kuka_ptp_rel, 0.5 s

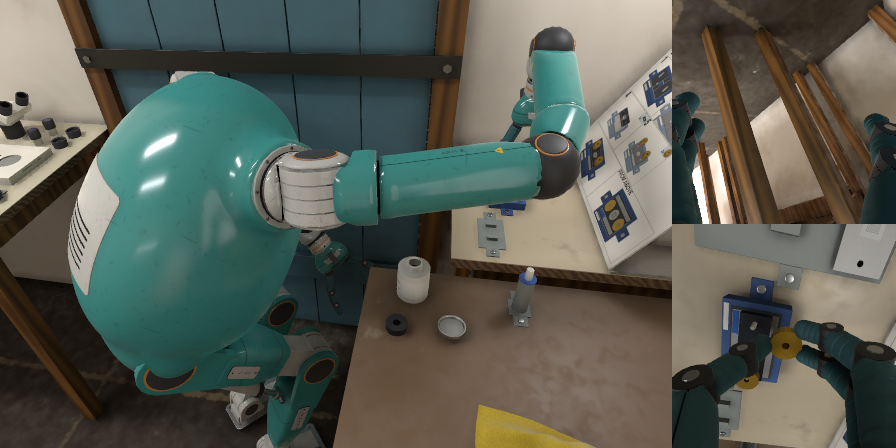R joints 114 62 -58 81 -90 103 -105, 613 -216 831, 1 1 -100, 86 -50 0, 17, tips 0 -18 145, 12 16 146, -12 17 147. L joints 22 25 -42 114 17 -47 -139, 310 -29 457, 32 -62 -72, 92 2 40, 126, tips 0 75 145, 12 -74 147, -12 -74 147. Torso joints 273. Base. Camera -152 -727 1353, 39 67 -63, 84 -53 -5

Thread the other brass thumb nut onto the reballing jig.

R: PTP_REL {A1 -0.81, A2 0.51, A3 0.89, A4 4.60, A5 1.00, A6 0.37, A7 -33.94}
R: GRIP(2.1)
